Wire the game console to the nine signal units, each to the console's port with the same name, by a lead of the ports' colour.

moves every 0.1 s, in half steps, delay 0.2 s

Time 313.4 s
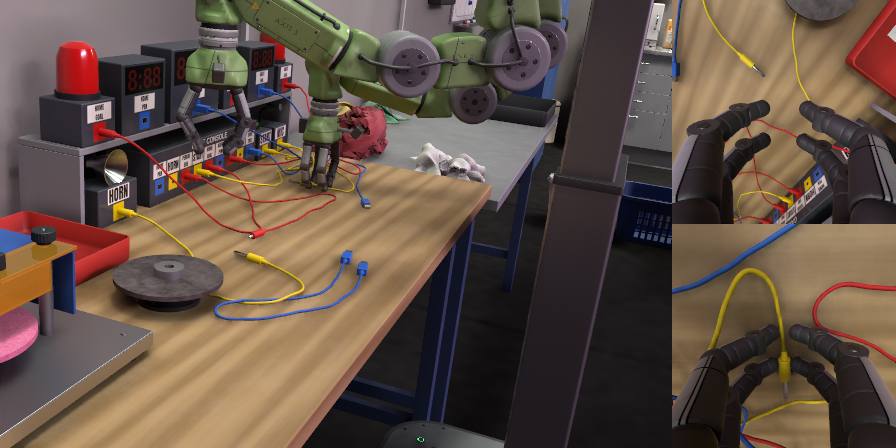C519 R505615648501600499465500406005t519490646i518511646m482513646r482487646e581563649 L462574544499600500401499486027t519522647i518479646m482479646r482521646e534537553

hold
R505508501
R504492502i500488494
R500470504r500518493
R486438515t500508496
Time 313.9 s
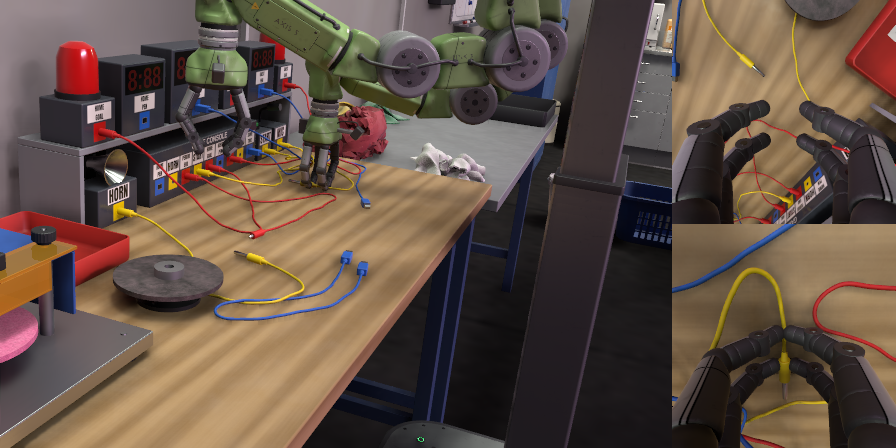C519 R505615648501600499465500406000t519493645i518507645m482512646r482489646e581562649 L461574544500600500401500486027t519522647i518479646m482479646r482521646e533537553

R469422530500502500500i500487494
R445444544m500482492
R426480555
R419512555500502500500r500518492
R424528548
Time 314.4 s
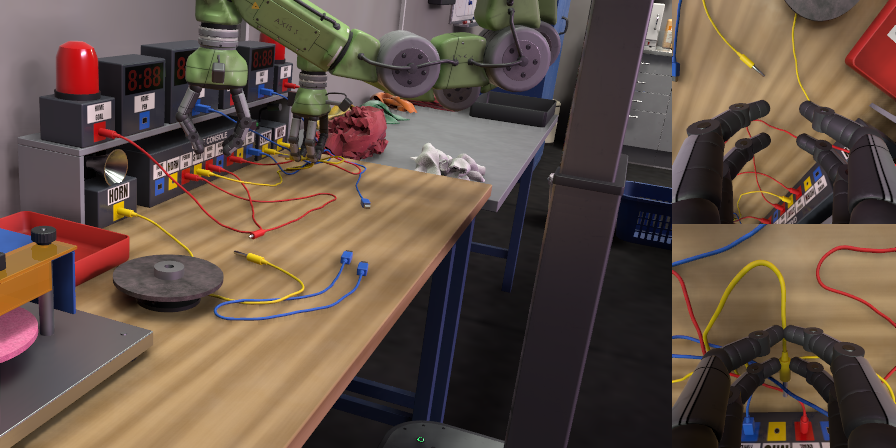C519 R493602657502600499464500407000t519493645i518507645m482512646r482489646e567555652 L462574544499600500401499486027t519522647i518479646m482479646r482521646e534537553

R444526531
R466518518
R488510507
hold
hold
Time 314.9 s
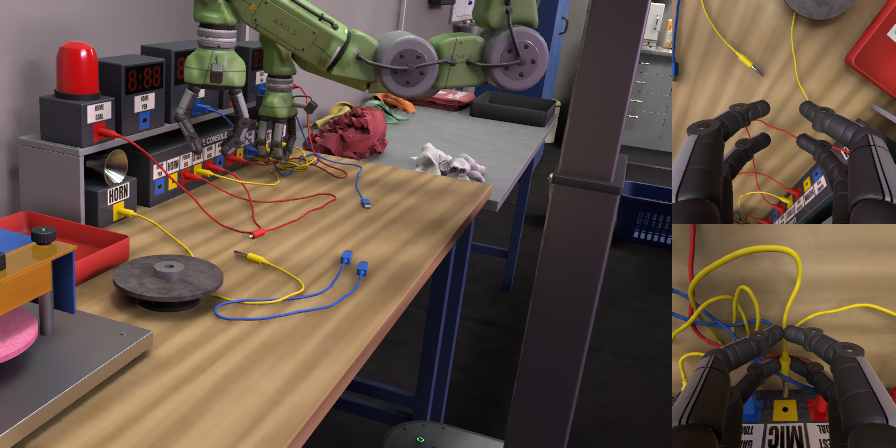C519 R479607665502600499464500407000t519493645i518507645m482512646r482490646e555553655 L461574544500600500401500486027t519522647i518479646m482479646r482521646e534537553

hold
hold
hold
hold
R501500502
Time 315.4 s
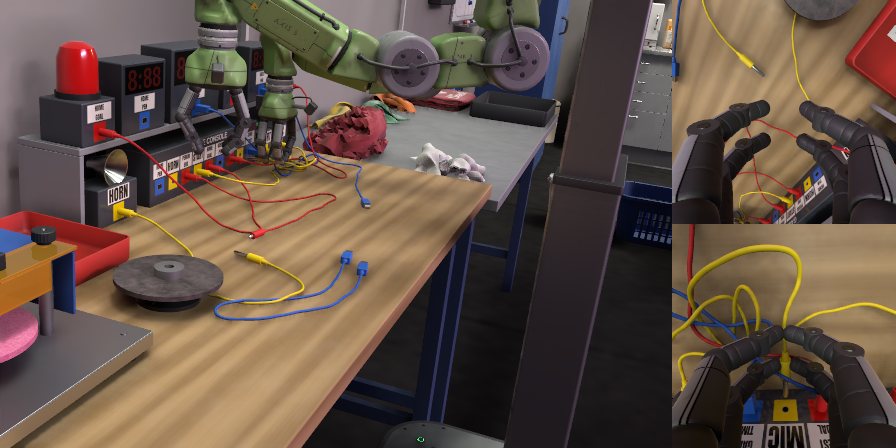C519 R480608665501600499464500407000t519493645i518507645m482512646r482490646e555553655 L461574544500600500401500486027t519522647i518479646m482479646r482521646e534537553

hold
hold
hold
R494498506502498503500
R486498511504496507500
R483500510
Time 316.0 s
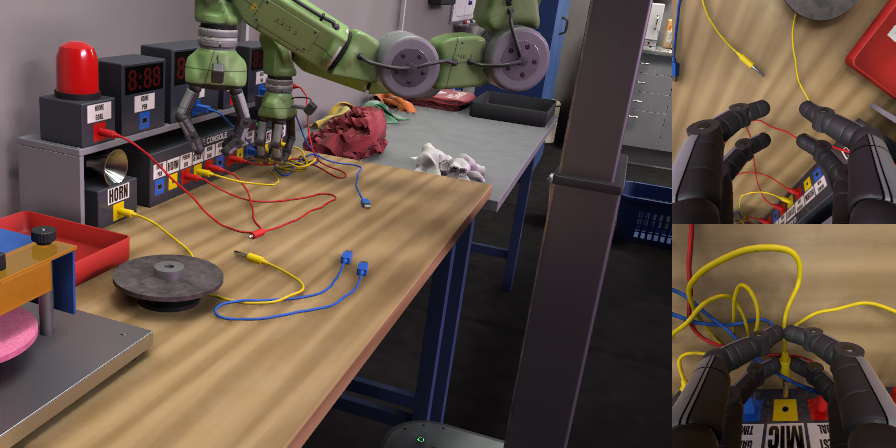C519 R479608665500600500464500407000t519493645i518507645m482512646r482490646e555553655 L461574544500600500401500486027t519522647i518479646m482479646r482521646e534537553

R486500508
R488498507
R488500507
R490500506499500503500
R494500506500500504500
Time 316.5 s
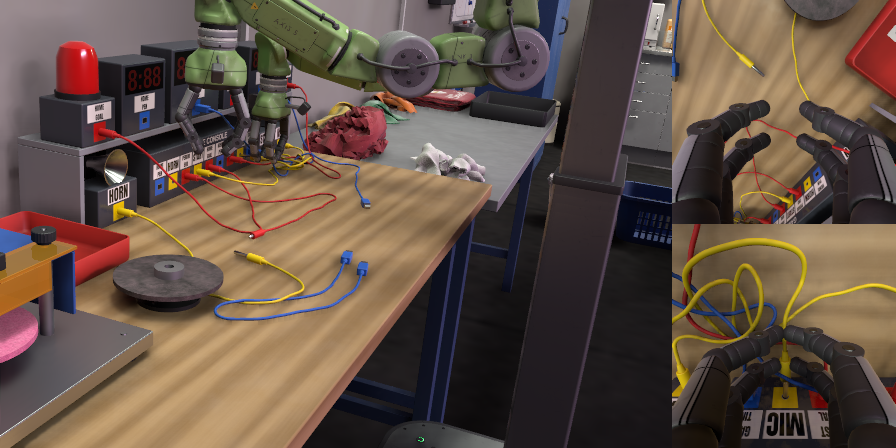C519 R474608668498600501465500406000t519493645i518507645m482512646r482490646e552552656 L461574544500600500401500486027t519522647i518479646m482479646r482521646e534537553

R496500505
R498500504502500503500
hold
hold
R491500505t500511495i500484492m500478490r500521490
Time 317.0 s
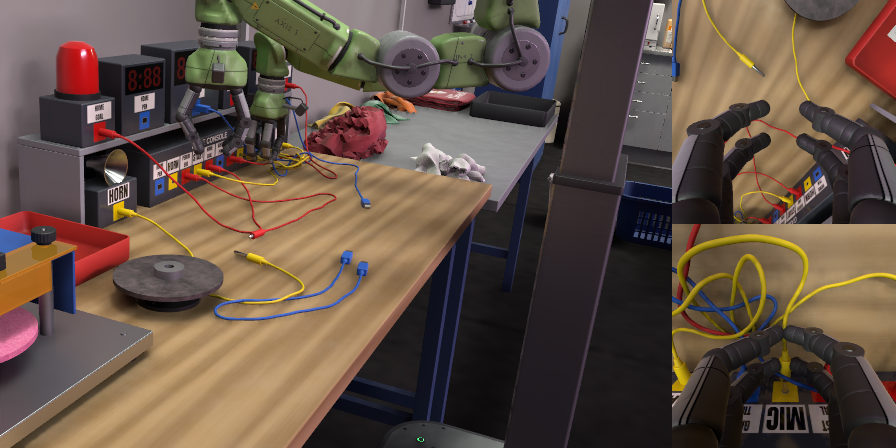C519 R473608668496600502465500406000t519493645i518507645m482512646r482490646e552552656 L461574544499600500401500486027t519522647i518479646m482479646r482521646e534537553

R486498508t500517491i500476485m500470483r500529483
R483498510499500503500t500518490i500474484m500469482r500530482
R482498508r500530482
R478496511
R475498513
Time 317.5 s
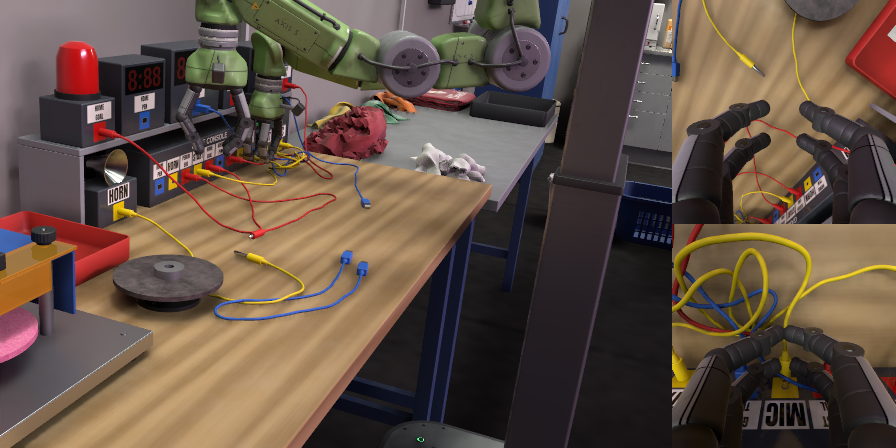C519 R471608669496600501465500406000t519495644i518506644m482512646r482490646e549551656 L462573544499600500401499486027t519522647i518479646m482479646r482521646e534537553

R471496515
R471498515
hold
R485496509
hold
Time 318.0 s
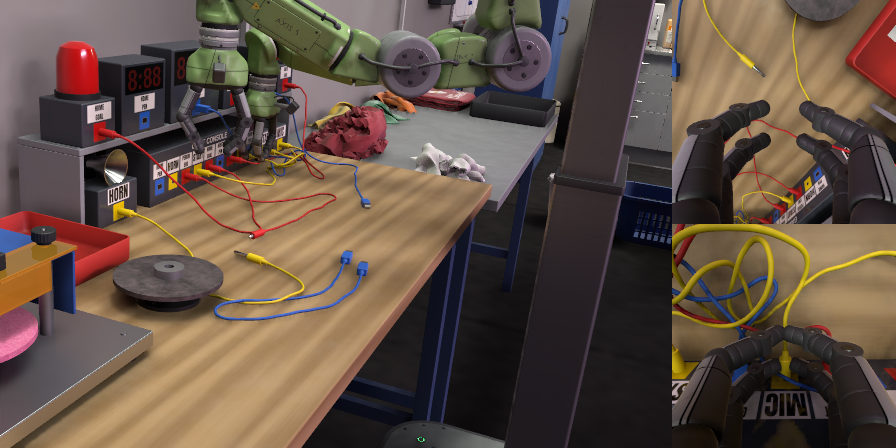C519 R468608670496600501465499406000t519495644i518506644m482512646r482490645e546549657 L462573544499600500401499486027t519522647i518479646m482479646r482521646e533537553

hold
R498498504
R509498499
R509500499
Rt499516491i500476485m500469483
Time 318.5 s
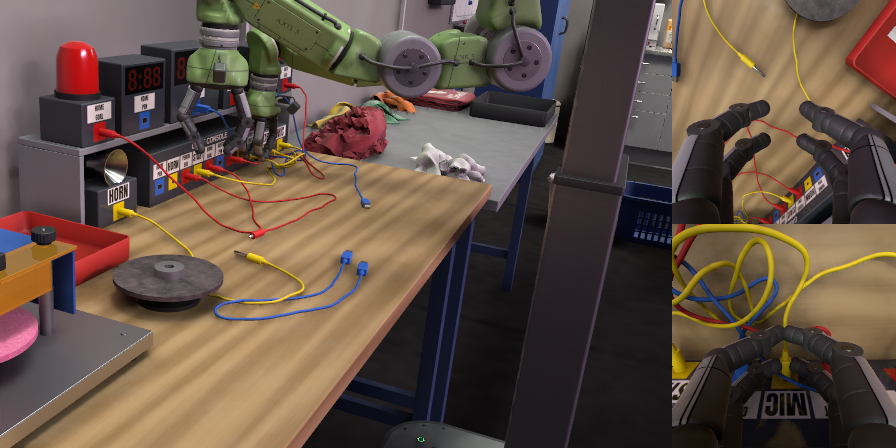C519 R468608670495600502465500406000t519495644i518506644m482512646r482490645e548550657 L461574544500600500401500486027t519522647i518479646m482479646r482521646e533537553

R504498500t499509495i500484491m500477489r500521489
Rt499496500i500500499m500494497r500504497
R504496500t499487502i500512502m500506500r500492501
R507496500t499486503i500515503m500508501r500490501
R507498500t500488502i500517503m500508500r500489501
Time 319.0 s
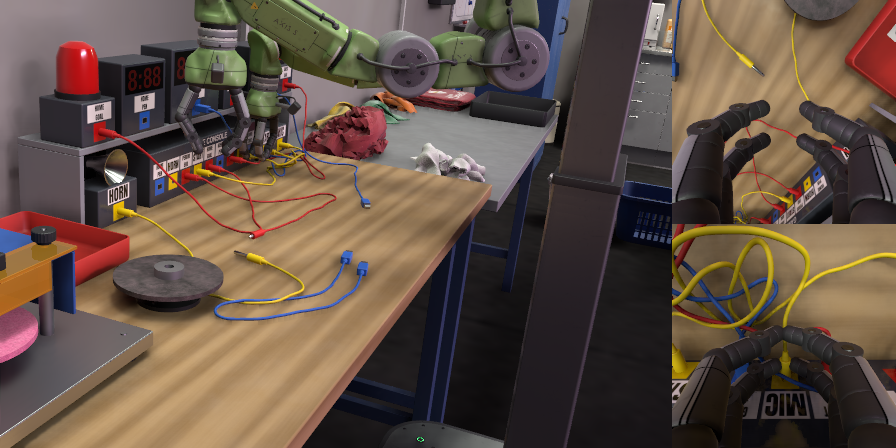C519 R469607670495600502465500406006t518487645i518509644m482514646r482488645e548550657 L461574544500600500401500486027t519522647i518479646m482479646r482521646e534537553

R503502501t500495501i500509502m500507501r500489502
Rt500499500i500503500m500505500r500490502
Rr500491502
R500500504i500499500r500491502
hold
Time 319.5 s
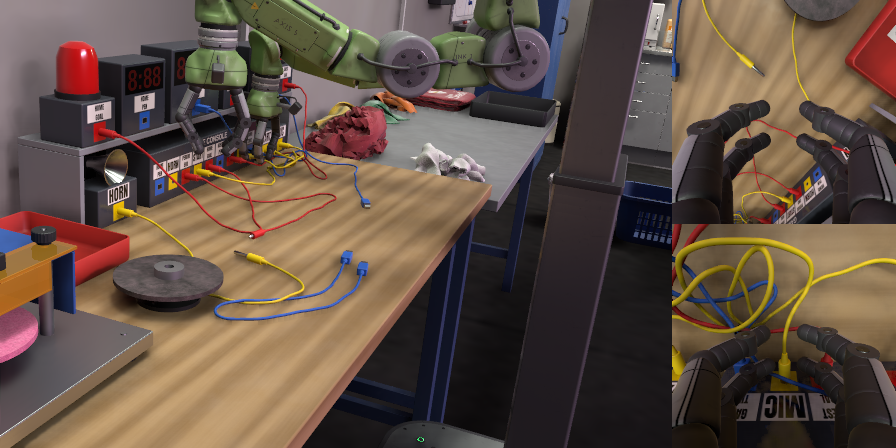C519 R469608669495600502465500406024t518480647i518520646m482522646r482482646e549550657 L461574544500600500401500486027t519522647i518479646m482479646r482521646e534537553

R502498503m500500501r500491502
R507494500t500499500i500501500m500501500r500489502
R517480497
R530466492500498500500m500501500r500490502
R546452480499482498500r500493502
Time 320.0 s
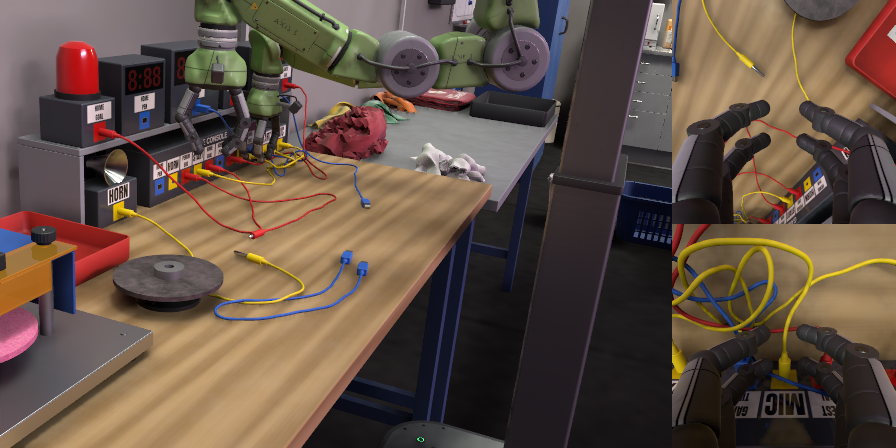C519 R470606669495600502465500406025t518480647i518520647m482522647r482477646e550551656 L461574544500600500401500486027t519522647i518479646m482479646r482521646e534537553

R562446468499464498500m500499500r500497501e546494487 Le497502499
R568452462501446497500r500504500
R572464460500434496500r500507499
R572476457500428496500r500507499
R570480457500426496500r500505499
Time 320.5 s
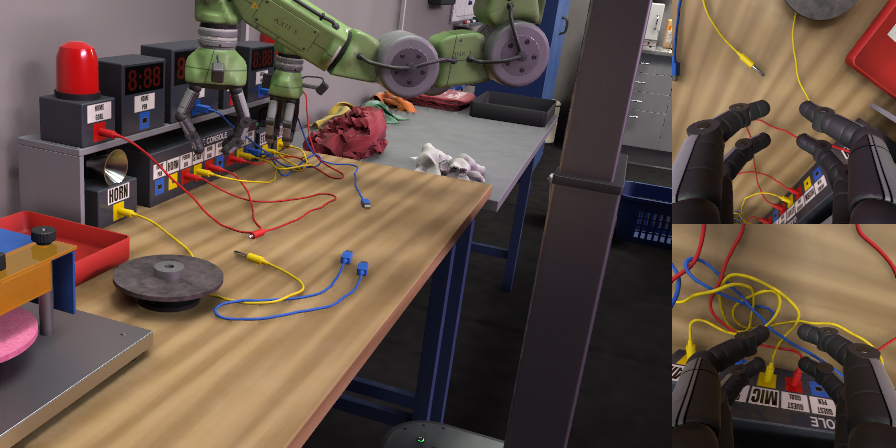C519 R485594661495600500502500400026t518479647i518521647m482522647r482474648e563550653 L461574544500600500401500486027t519522647i518479646m482479646r482521646e534537553

R571488455500428496500
R572492453500428496500
R574498452502428496500
R572504453502428496500
R572512453501428497500
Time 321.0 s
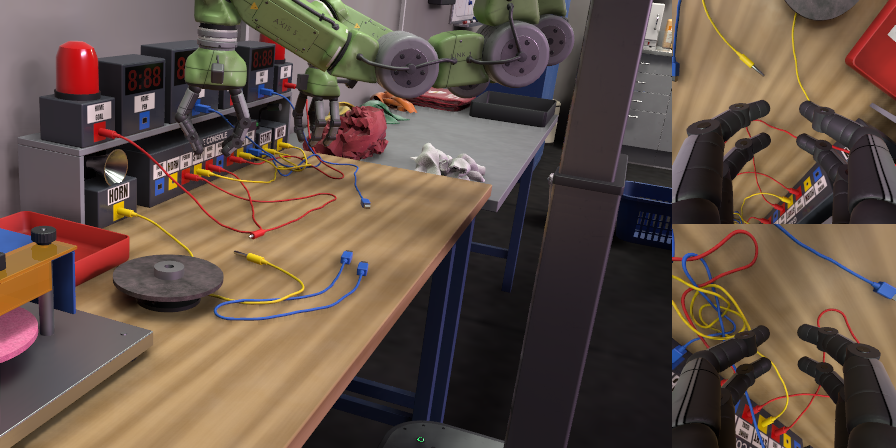C519 R504591648498600500564501423026t518479647i518521647m482522647r482479647e580549649 L461574544500600500401500486027t519522647i518479646m482479646r482521646e534537553

R570516454501428497500
R567524456501428497500
R563532458501430497500
R558544461502440499500
R551552468502452499500
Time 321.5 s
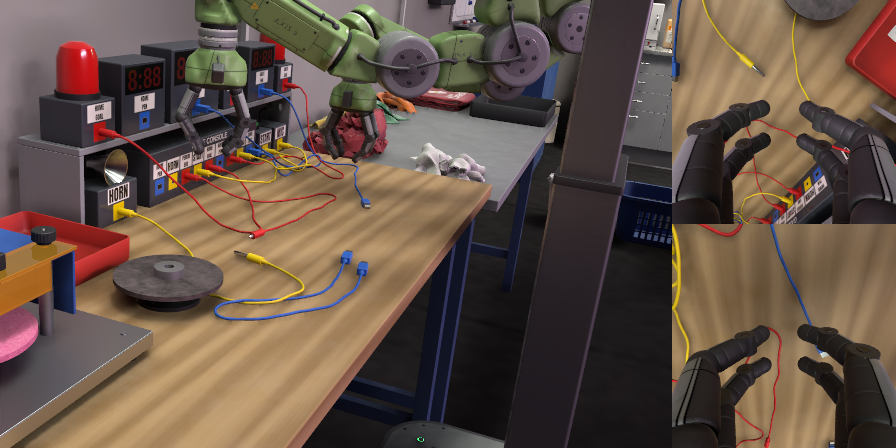C519 R522597635500600501598500480026t518479647i518521647m482522647r482479647e596550648 L461574544500600500401500486027t519522647i518479646m482479646r482521646e533537553

R533548481500472500500
R515538491
R505520497
R502506499500500500500
hold
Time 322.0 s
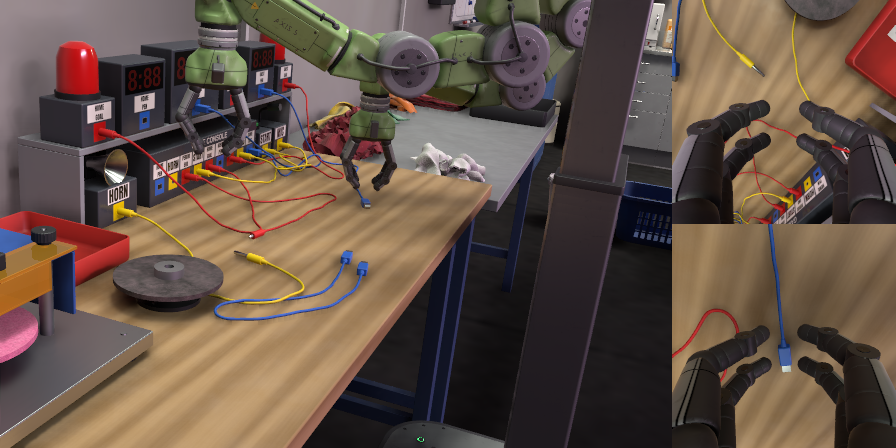C519 R529607630500600502600500503026t518479647i518521647m482522647r482479647e603554650 L461574544500600500401500486027t519522647i518479646m482479646r482521646e533537553

R503498501
hold
hold
hold
R503498501
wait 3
R500516500499492498500
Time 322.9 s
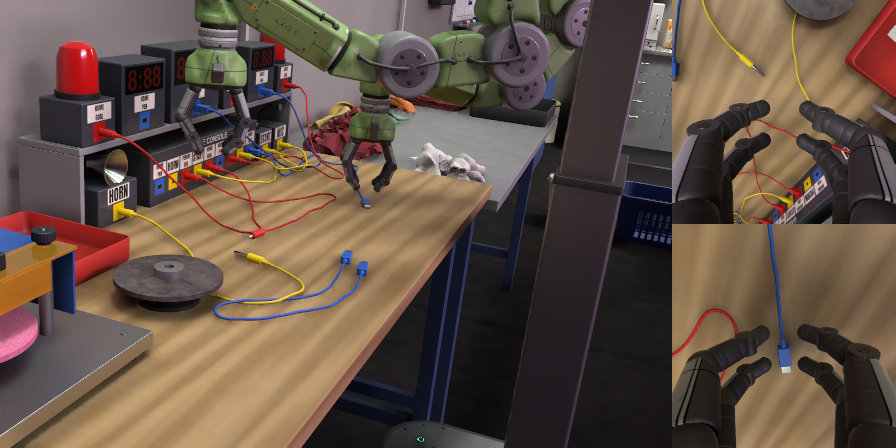C519 R529607630500600502600500503026t518479647i518521647m482522647r482479647e603554650 L461574544500600500401500486027t519522647i518479646m482479646r482521646e533537553

R497532499499484498500t500503500i500497500m500497500r500503500
R497532499498488501500t500505500i500495500m500495500r500506500
R502526499498494501500t500505500
R503520501t500505500i500495500m500495500r500506500
R503518501t500504500i500495500m500495500r500505500
